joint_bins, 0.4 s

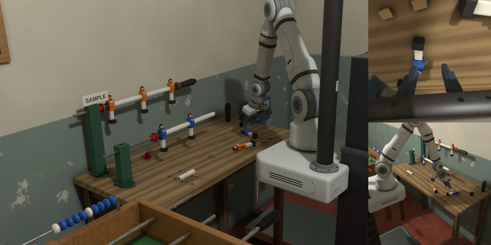R joints 27 32 130 -24 -8 3, 498 -212 73, 40 -14 -90, 11 99 -11, 42. Torso joints 526. Base. Camera -644 1293 692, 69 -65 -30, -70 -71 -5

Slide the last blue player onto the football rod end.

142 136 127 98 116 178 97 128 128 128 128
